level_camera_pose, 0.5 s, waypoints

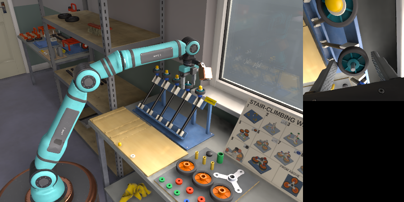R 192 671 1364, 0 100 -1, 80 0 61, 69. Base. Camera 924, -1 49 87, 100 2 0
R548668591500600499580500561069 B500500500

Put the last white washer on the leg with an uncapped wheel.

R537656582501600500579500561069
